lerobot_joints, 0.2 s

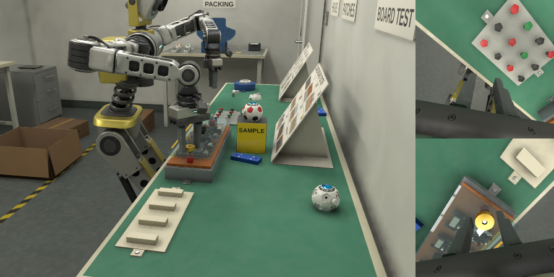R joints 73 111 -81 110 -86 81 -130, 249 -534 899, 0 0 -100, -78 -62 0, 40. L joints 111 42 -107 128 -79 79 -79, 326 129 939, 0 0 -100, 32 -95 0, 30. Torso joints 368. Base. Camera 296 -1580 1291, 0 94 -33, 100 0 0
{"right_j1.pos": 72.5, "right_j2.pos": 111.3, "right_j3.pos": -81.0, "right_j4.pos": 109.6, "right_j5.pos": -86.5, "right_j6.pos": 81.2, "right_j7.pos": -130.0, "right_grip.pos": 36, "left_j1.pos": 111.3, "left_j2.pos": 42.2, "left_j3.pos": -107.0, "left_j4.pos": 128.2, "left_j5.pos": -79.0, "left_j6.pos": 78.5, "left_j7.pos": -78.9, "left_grip.pos": 27, "t1.pos": 368.0, "forward.pos": 0.0, "left.pos": 0.0, "turn_left.pos": 0.0}

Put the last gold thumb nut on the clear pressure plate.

{"right_j1.pos": 73.1, "right_j2.pos": 111.8, "right_j3.pos": -76.7, "right_j4.pos": 109.4, "right_j5.pos": -84.9, "right_j6.pos": 85.9, "right_j7.pos": -130.4, "right_grip.pos": 36, "left_j1.pos": 111.3, "left_j2.pos": 42.2, "left_j3.pos": -107.0, "left_j4.pos": 128.2, "left_j5.pos": -79.0, "left_j6.pos": 78.5, "left_j7.pos": -78.9, "left_grip.pos": 27, "t1.pos": 368.1, "forward.pos": 0.0, "left.pos": 0.0, "turn_left.pos": 0.0}
